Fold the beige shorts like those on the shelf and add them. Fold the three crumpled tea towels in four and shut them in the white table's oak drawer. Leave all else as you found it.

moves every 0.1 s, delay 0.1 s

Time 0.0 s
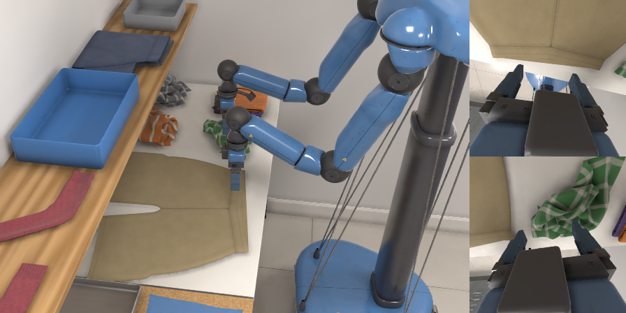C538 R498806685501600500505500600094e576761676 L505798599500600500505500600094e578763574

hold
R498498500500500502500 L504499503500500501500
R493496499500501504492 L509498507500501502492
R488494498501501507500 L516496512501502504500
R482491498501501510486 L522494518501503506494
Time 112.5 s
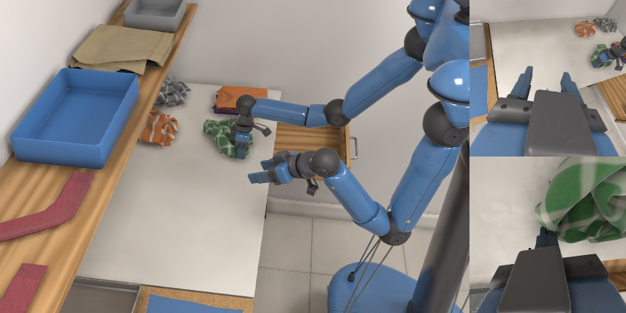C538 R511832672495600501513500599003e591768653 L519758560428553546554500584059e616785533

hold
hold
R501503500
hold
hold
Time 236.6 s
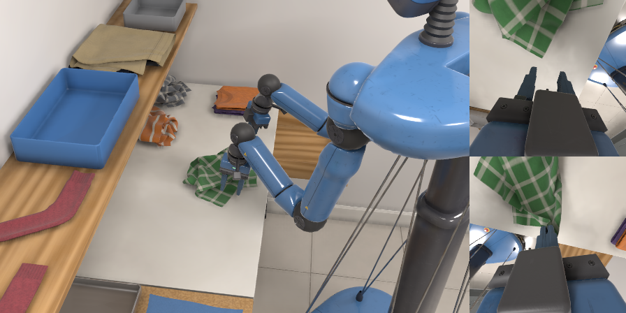C538 R517796655476597509468483593002e601768621 L501812602486599503597514478044e558784544

R500497515499518504500 L504500509
R500498514498517504500 L504500509500499499500
R501498514497517504500 L504500508500499499500
R501499515496517505500 L504500508500499499500
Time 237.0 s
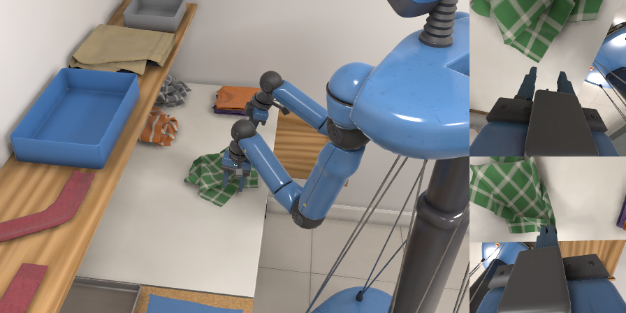C538 R517795662473595514496485599002e601768623 L503813606488599502597512480044e557783546

R501500515495517505500 L505500509500499498500
R501501514495517504500 L505501509500499498500
R501500514495517504500 L504501509500498499500
R501501514495517504500 L504501509500498499500
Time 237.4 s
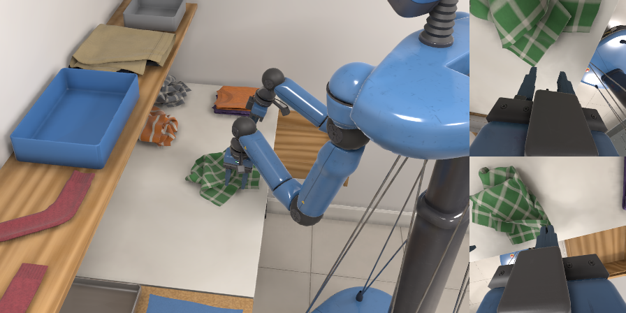C538 R518795669470594514526494596002e602767626 L505813611490599502598510483044e556783549

R501502514495517505500 L505501509499499498500
R501502515495517505500 L505501510499499498500
R501503515495516504500 L505500510500499499500
R501503515495517504500 L506501510500499499500
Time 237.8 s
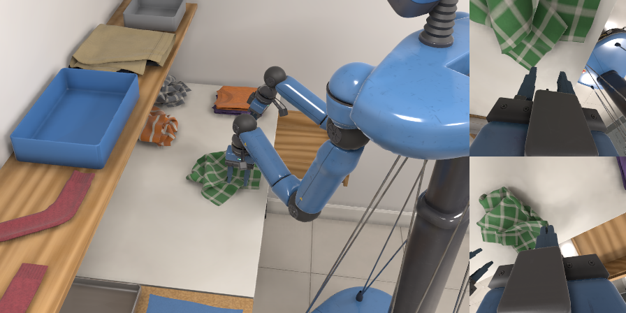C538 R518797676467593515549503587002e603767629 L507814615492600501598508484044e555782552

R501504515495517505500 L506502510500499498500
R501505515495517505500 L505502511500499498500
R501506515495517504500 L505501511500499499500
R501506514496516504500 L505501510500499499500
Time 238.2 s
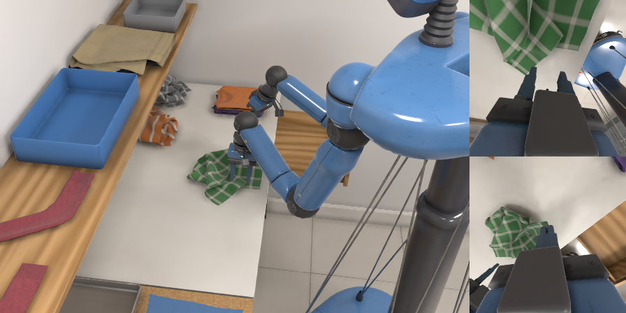C538 R518799682465592517567512573002e604767630 L510814619495600500599505486044e555781555

R501506513496514504500 L505502509500499499500
R501505511497511503500 L504501507500499499500
R501503507498508502500 L503500505
R500501503499504501500
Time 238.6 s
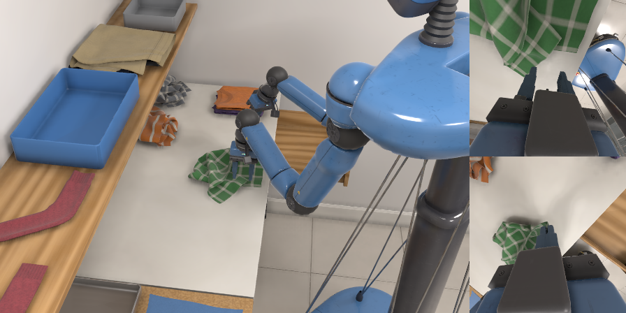C538 R519801687464591519580520557002e605766632 L512815623496600500599504487044e554780558

hold
hold
hold
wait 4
L504503504500500499500
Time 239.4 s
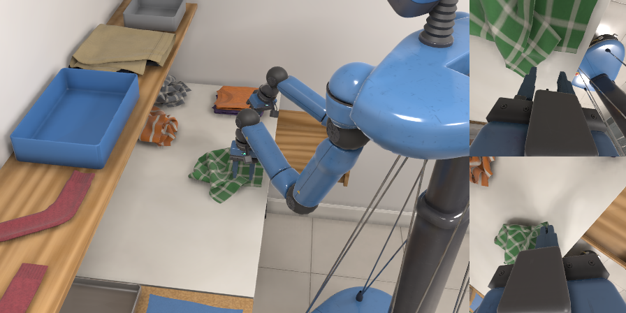C538 R519801687464591519580520556002e605766633 L512815623496600500599504487044e554780558

L509506508500500499496
L515509513500500499500
L518512516500500499493
L518514517500500499500
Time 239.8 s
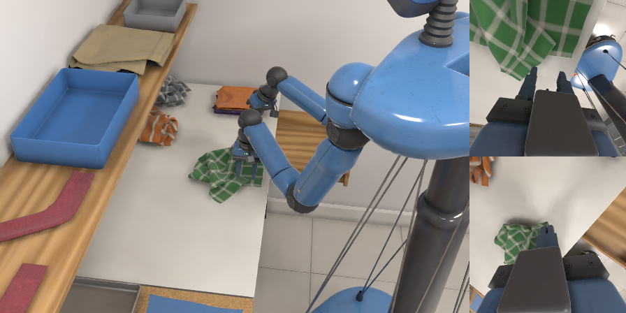C538 R519801687464591519580520556002e605766633 L515818626497600500599503487040e555779559

L516515515500500499497
L512515510500500498500
L507514506
L502513502
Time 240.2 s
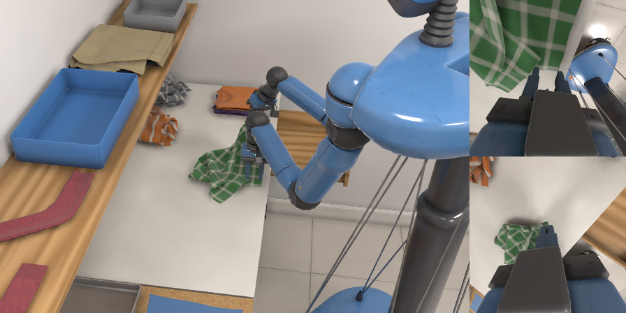C538 R519801687464591519580520556002e605766633 L523825633500600499599500487034e556779562

L501513500
L500512500
L500510500
L500507500
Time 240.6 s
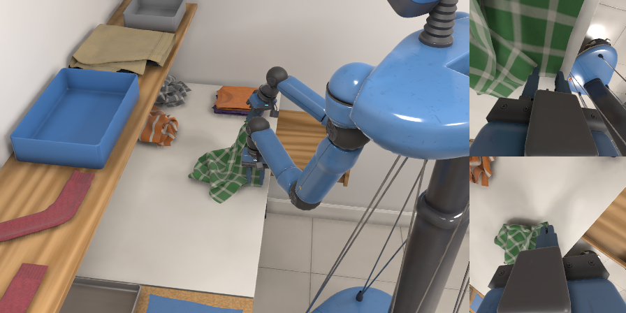C538 R519801687464591519580520556002e605766633 L523831633500600499599500487034e557779561

L500505499
L500503499
hold
hold
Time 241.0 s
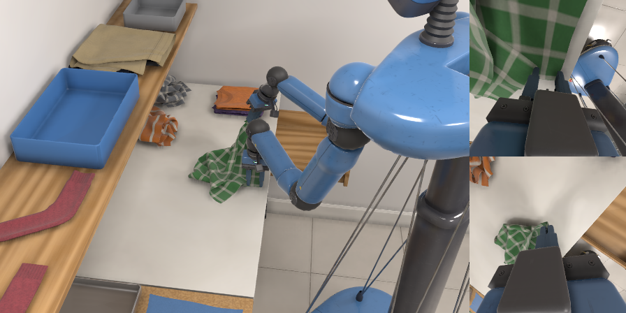C538 R519801687464591519580520556002e605766633 L523832633499600500599501487034e557779561

L500503500500500499490
L500503499500500499490
L500503499500500500490
hold
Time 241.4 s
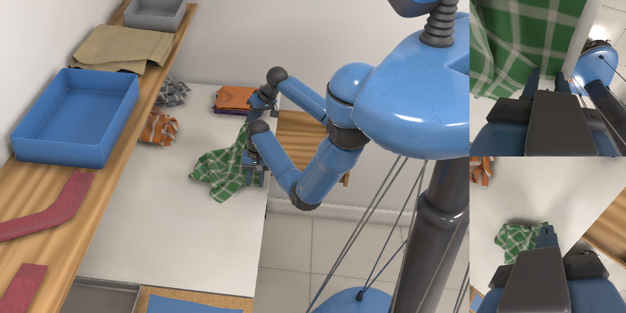C538 R519801687464591519580520556002e605766633 L523832633500600501599501487034e557779561

L501503499499500499500
L501503499
hold
L501503499499500499493
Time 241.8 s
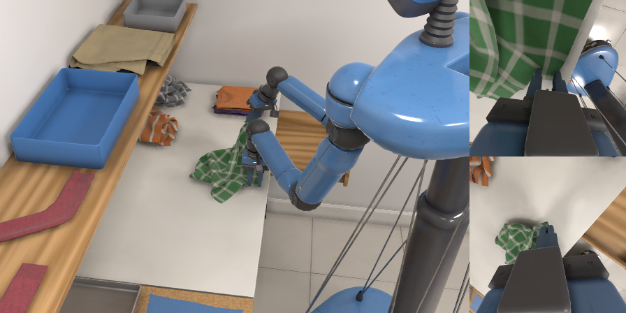C538 R519801687464591519580520556002e605766633 L523832633499600500599501487025e557779561

hold
L501503499500500500492
hold
hold
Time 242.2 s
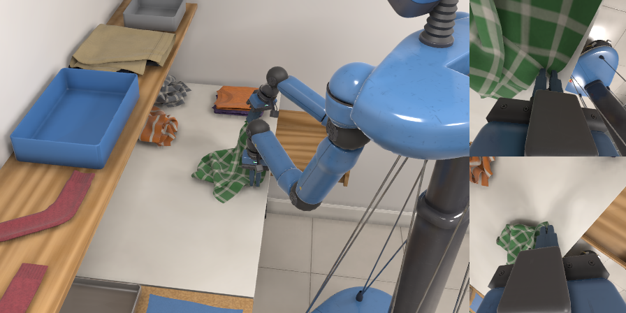C538 R519801687464591519580520556002e605766633 L523832633499600501599501487010e557779561

L501503499499500499503
L501503499499500499495
L500503499499500499495
L500503499500500499495
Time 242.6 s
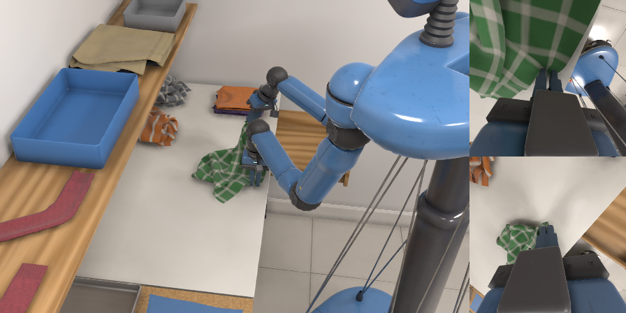C538 R519801687464591519580520556002e605766633 L523832633500600500599500487006e557779561

hold
L501503499
L501503499499500500500
hold
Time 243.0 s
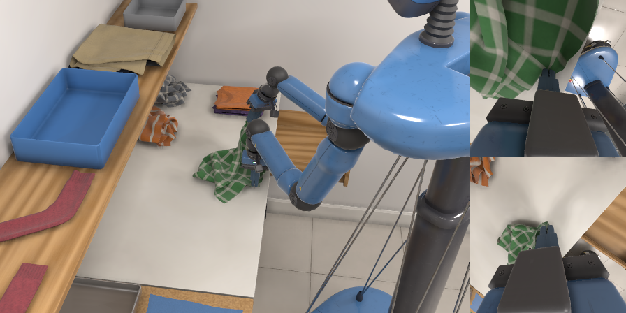C538 R519801687464591519580520556002e605766633 L523832633500600501599500488001e557779561

hold
hold
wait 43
L500498499
L500492499
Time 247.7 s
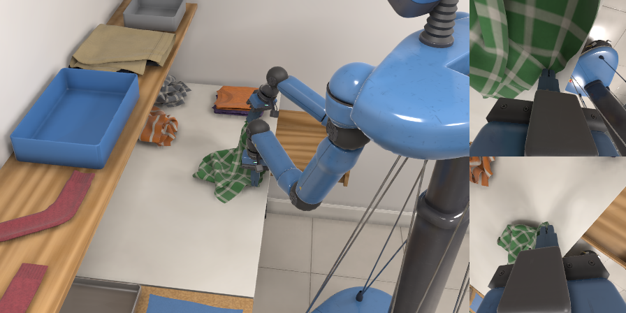C538 R519801687464591519580520556002e605766633 L523832633499600500599501488001e557779561

L499488500
L498487500
L498487500
L499489500
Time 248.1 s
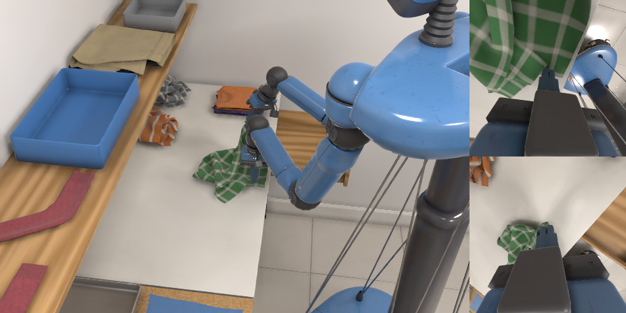C538 R519801687464591519580520556002e605766633 L522826633500600500599500487001e556779561

L499493500
hold
hold
L501500500
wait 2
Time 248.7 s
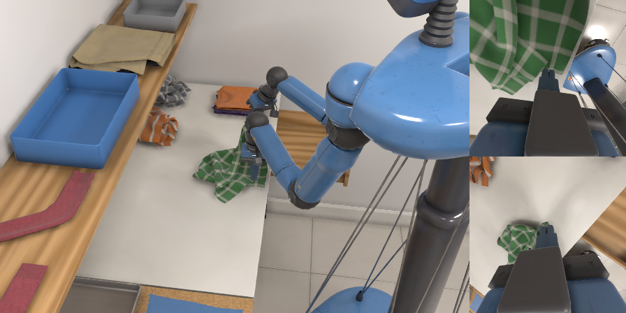C538 R519801687464591519580520556002e605766633 L522825633500600500599500488001e556779562

L505507502
L510514504
L509515503
L504511501
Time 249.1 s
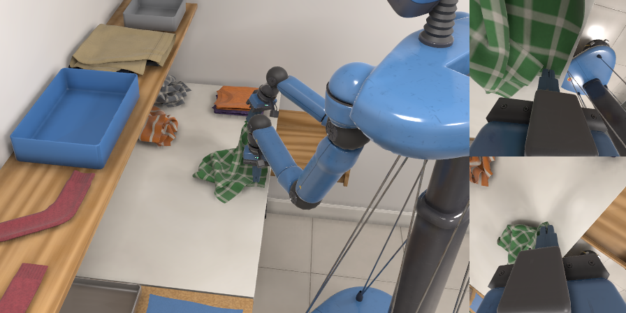C538 R519801687464591519580520556002e605766633 L525829634500600500599500487001e557779562

L501508500
L501506500
L504504500
L509501499
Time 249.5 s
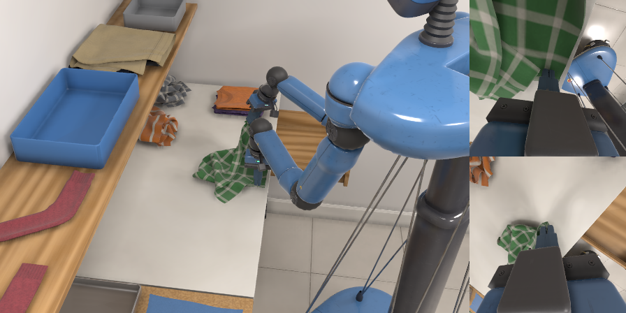C538 R519801687464591519580520556002e605766633 L525832634500600500599500488001e557779561

L512501498
L512501498
L512501498
L512501498
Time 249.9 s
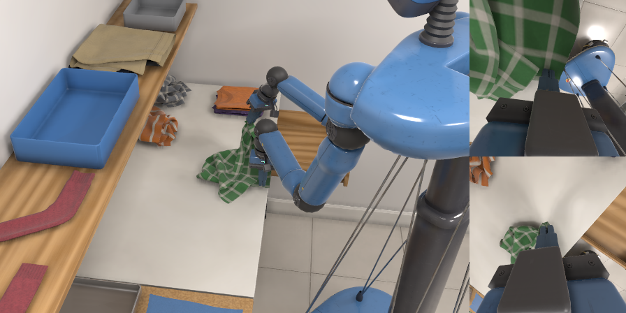C538 R519801687464591519580520556002e605766633 L530832634500600500599500488001e559780560

L512501498
L511500498
L507497499500501500500
L502493499500502501500
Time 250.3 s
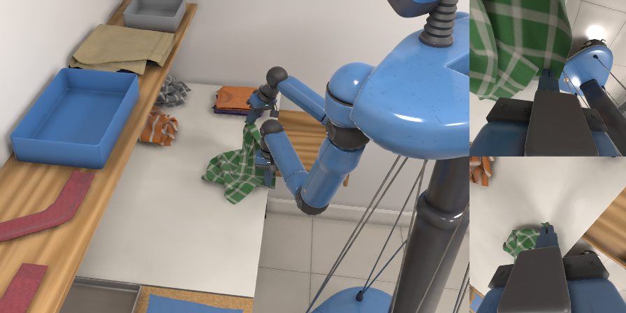C538 R519801687464591519580520556002e605766633 L535832633499600500599501487001e562781558

L500489500500503503500
L499488500501504504507
L500491500502505507500
L500495500503506511510
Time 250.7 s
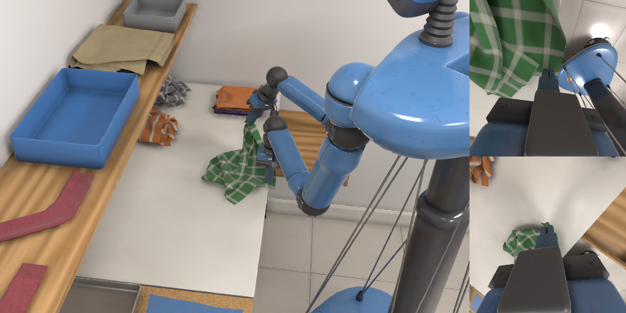C538 R519801687464591519580520556002e605766633 L535828633495600501598506482001e562781557

L502497499504506512500
L505498497504506513513
L507498496504506513500
L509498496504506513506
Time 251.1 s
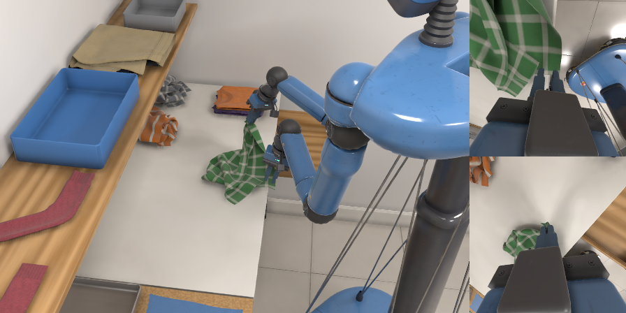C538 R519801687464591519580520556002e605766633 L536826632474596509592527473016e568784549

L510498496504506513500
L510498495504507513506
L510498495504507513500
L510499495504506513504
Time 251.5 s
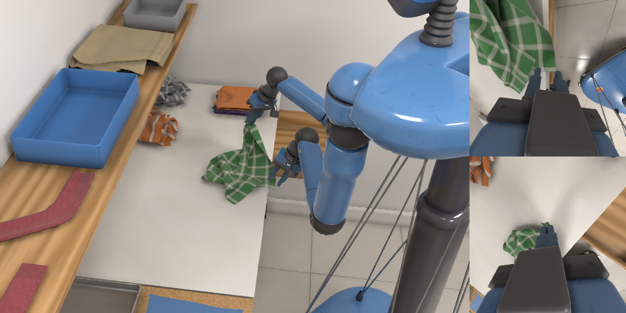C538 R519801687464591519580520556002e605766633 L540826630459590517583544467028e570785542

L508499496505506512500
L507499497505506512504
L506500497506505513500
L506503497507504513503
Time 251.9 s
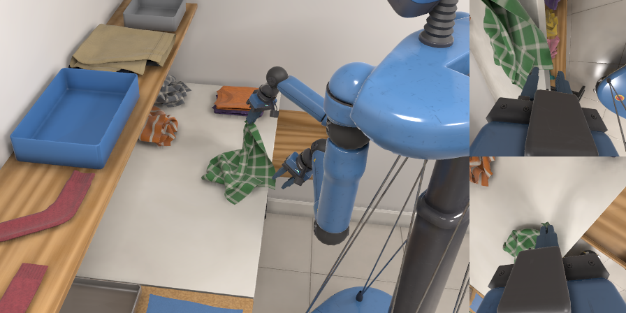C538 R519801687464591519580520556002e605766633 L544825628443577530568564465036e572786531

L505505497507504512500
L505506497507505512503
L505507497506505511500
L505507497506504510500
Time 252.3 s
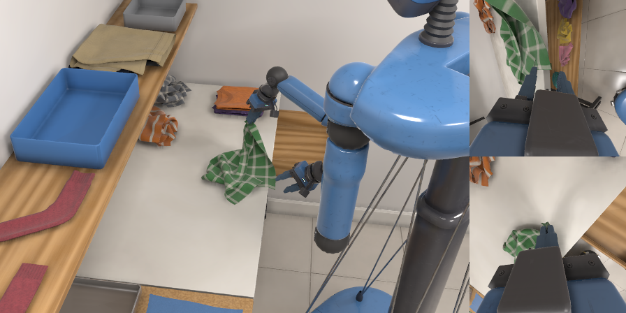C538 R519801687464591519580520556002e605766633 L546828627433562541553579468042e571786524

L504505498505503508500
L502504498503502506500
L501502499
L501501500500500501503
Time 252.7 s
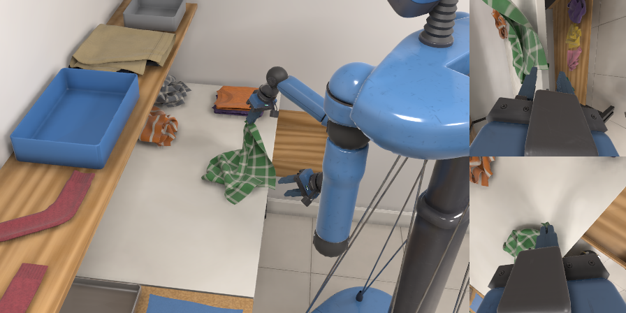C538 R519801687464591519580520556002e605766633 L548830626429553546544585471042e570786522

L500500500500500500500
hold
hold
L500499500
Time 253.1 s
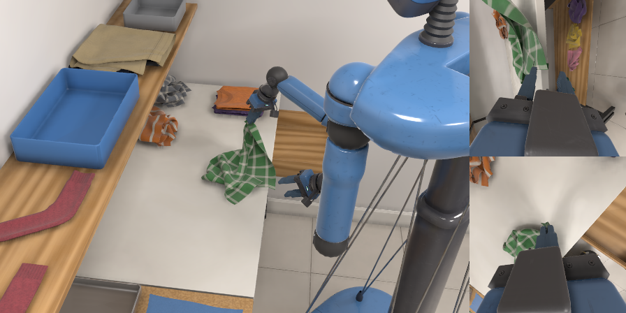C538 R519801687464591519580520556002e605766633 L548830626429553546544585471045e570786522

hold
hold
hold
L496505503
L491509506
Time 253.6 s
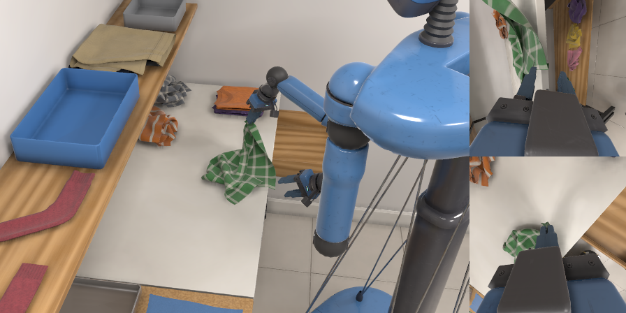C538 R519801687464591519580520556002e605766633 L547830627429553546545585471045e571786523

L489508508
L489504508
L489502507
L488500507
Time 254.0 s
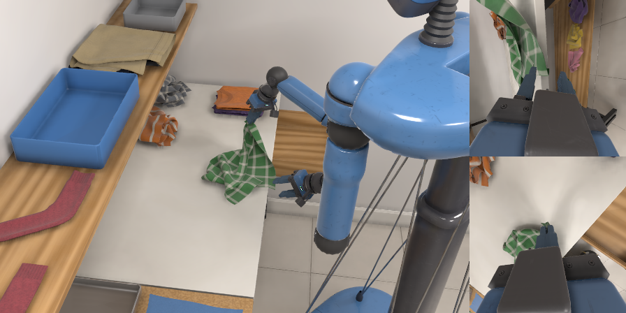C538 R519801687464591519580520556002e605766633 L542833630429553546544585471045e571786525

L487499507
L487498507500500500460
L492497504500500500460
L498497501500500500460
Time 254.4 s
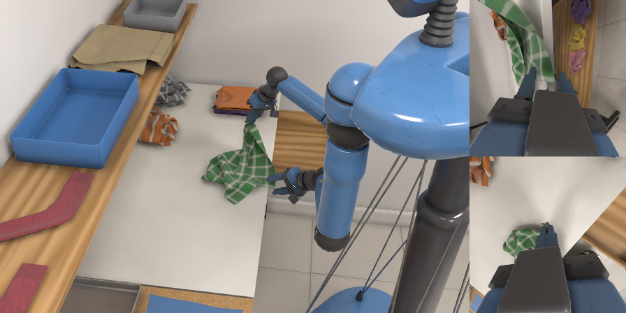C538 R519801687464591519580520556002e605766633 L537833633429553546545585471045e572786527

L500498500
hold
L500499500500500500469
hold
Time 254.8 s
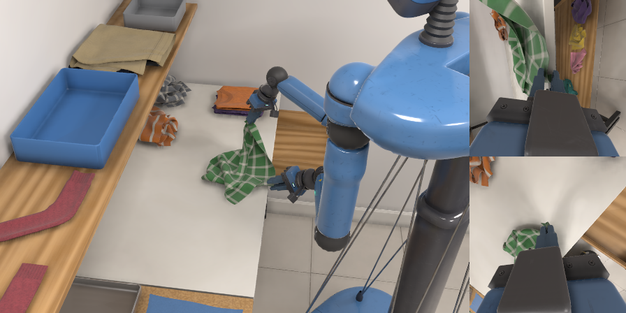C538 R519801687464591519580520556002e605766633 L537832633429553546544585471004e572786528

hold
hold
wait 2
R501498501499502501500 L499499499
R503496501499504502500 L498494498
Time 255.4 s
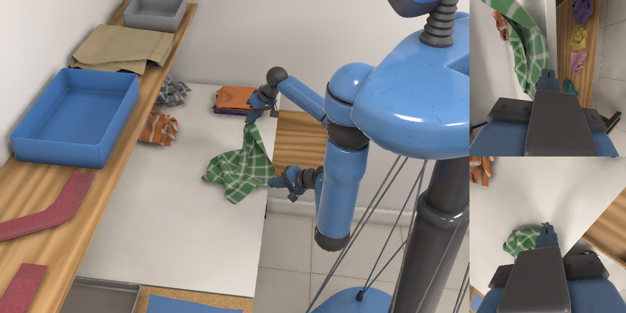C538 R519801687464591519580520556002e605766633 L537831633429553547544585471003e572786528

R505494501499505503500 L496486499499501499500
R506491502499507505500 L495479500499502499500
R508487503499509507500 L494473500500502500500
R509484505498510508500 L492468500500502500500
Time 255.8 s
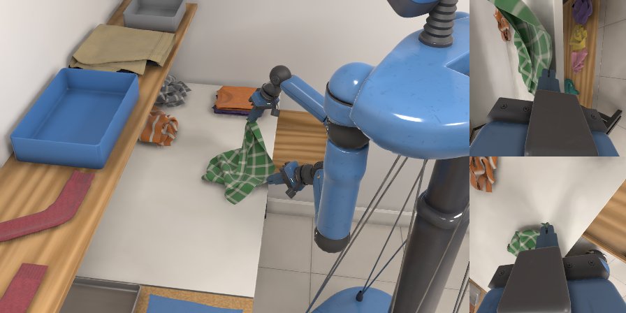C538 R520799688461590520583525549002e607768632 L535826633430554547545584469003e572786526

R510481506498510508500 L490464501500503500500
R511478507498511509500 L489462502500503500500
R512475508498511509500 L488459503501503501500
R512472509498511509500 L488457503501503501500
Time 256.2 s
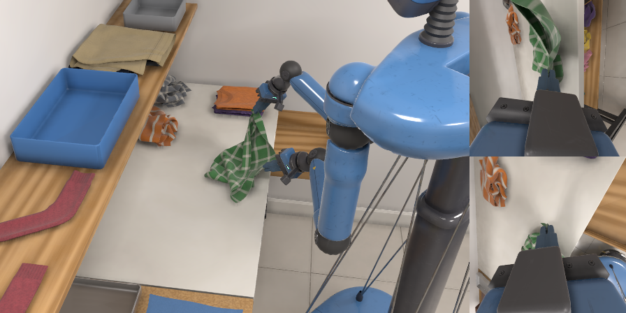C538 R525791690454585525586537535002e612771631 L531810634433555550544584468003e572786525

R513471509498511509500 L488455503500503501500
R514470510497510510500 L487455504500503501500
R514469509497510510500 L487455504500504500500
R514468509498511509500 L488454504500504500500
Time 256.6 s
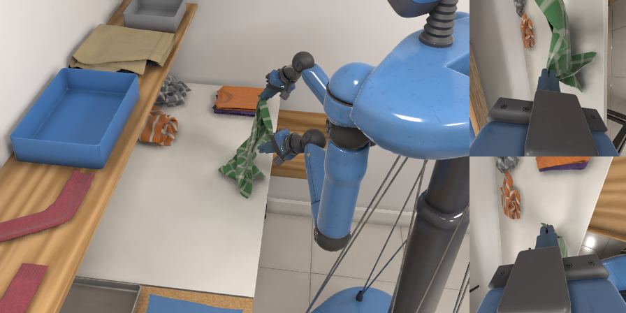C538 R531778694446579530584550520002e615773632 L526791635435554553541584466003e572786529

R513468508498511509500 L490455504501503501500
R513469507498510510500 L491456504501503501500
R513470506498509510500 L492457504501503501500
R513469505497508510500 L492457505501502502500
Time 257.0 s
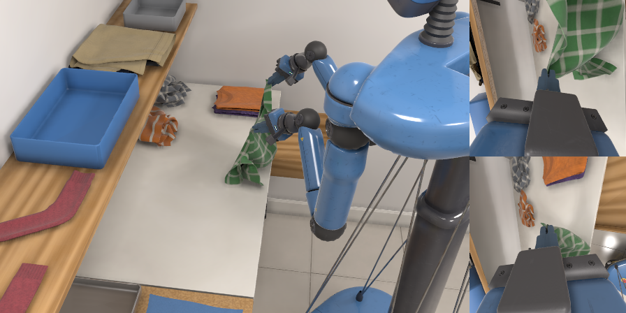C538 R537764698441571537578562505002e617773633 L521771637438553558539585465003e570786539

R513468505497508510500 L492457506501502502500
R513468505498507510500 L493457506502503502500
R513468505498507510500 L493457506502503502500
R513467504497508510500 L493456507502503502500
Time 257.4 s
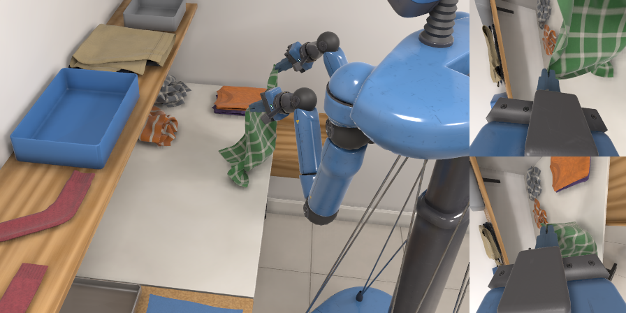C538 R543750700435563542568573494002e618772636 L518752639439550561536587465003e566783552

R514467504497508510500 L493456508
R514467505497508510500 L494457509501502501500
R513465504498508510500 L495457509501503502500
R514466503498508510500 L495457509502503502500
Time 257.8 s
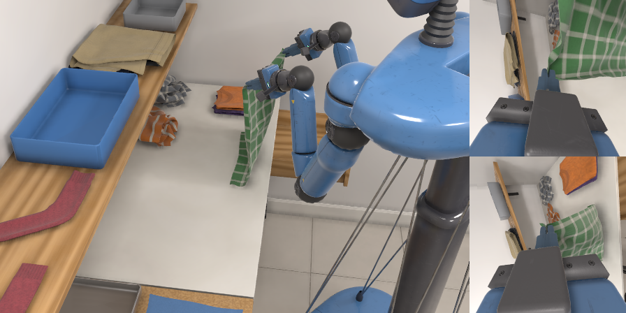C538 R549736702431555548554582483002e618770640 L515733643440548564533588465003e560776569

R513467503498507510500 L496459508502503501500
R512470502498506509500 L496463508502503501500
R509476501498505507500 L497471507501502502500
R506483501498504505500 L499479504
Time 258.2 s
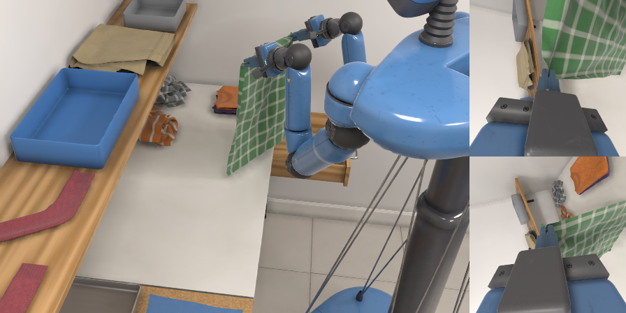C538 R555720703430546554538589475002e617766646 L513714647442544569529590466003e553764586

R503491501 L500489502
hold
hold
L500500499
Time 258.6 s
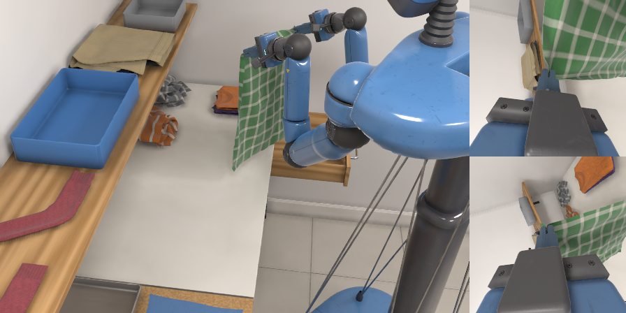C538 R556717704430544556535590472002e616765647 L512710648442544569528590466003e553761588

hold
hold
hold
hold
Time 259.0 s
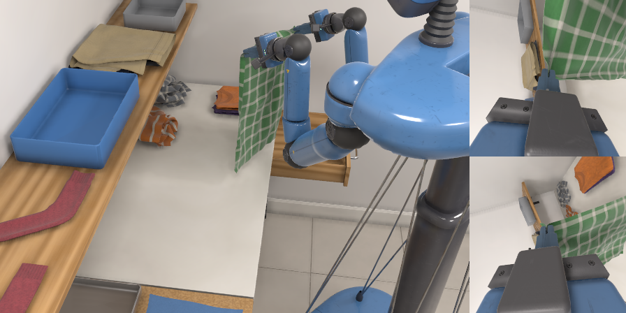C538 R556717704430544556535590473002e616765647 L512710648442544569528590466003e553762588

hold
B499499503
B495496513
B489491528
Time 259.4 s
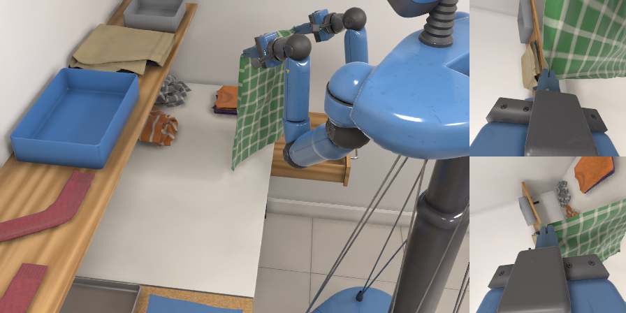C538 R555717703429544555535590473002e616765646 L512710647442544568528590466003e553762587

B484486542
B480483553
B477480561
R502499499 B475477568
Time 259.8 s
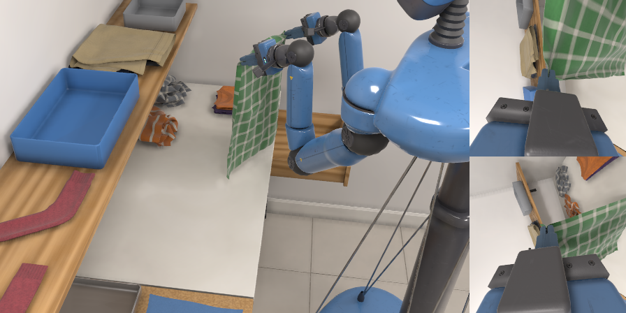C538 R544717691422544545538590478002e612765643 L509710630433544560533590471003e559762574

B474476571
B474476572
B475477569
B477479563
